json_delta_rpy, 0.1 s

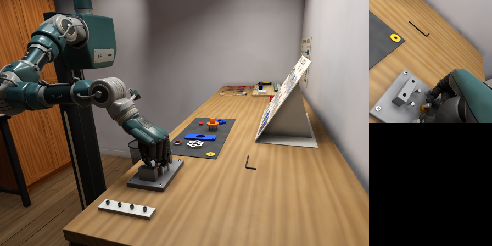R 549 -398 34, -1 0 -100, 100 7 -1, 11, tips 15 27 125, 16 63 124, 6 44 68, -10 42 60, -22 41 55. Base. Camera 832 -896 318, -35 89 -30, 94 35 -6

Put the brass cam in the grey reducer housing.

{"arm": {"grip": 0.16}}
